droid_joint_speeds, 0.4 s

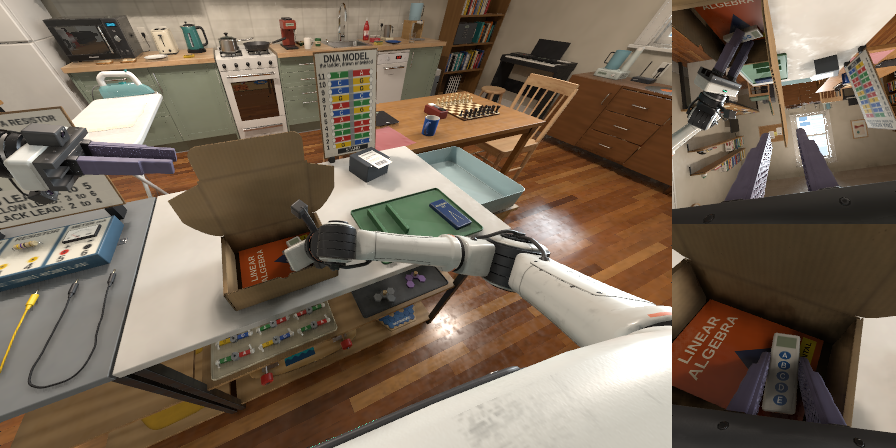R joints 50 29 -72 111 -157 75 57, 533 -43 38, 62 20 -76, 31 -95 0, 39. L joints 65 34 -30 56 -61 90 111, 599 165 304, 7 -96 -25, 100 7 0, 35. Torso joints 369. Base. Head -17 46. Camera 147 -24 520, 67 -21 -72, -30 -96 0

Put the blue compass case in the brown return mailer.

[-0.01, 0.00, 0.00, 0.00, -0.01, 0.00, 0.00, 0.56, 0.00, 0.00, 0.00, 0.00, 0.00, 0.00, 0.00, 0.73, 0.000, 0.000, 0.000, 0.000, 0.00, 0.00]
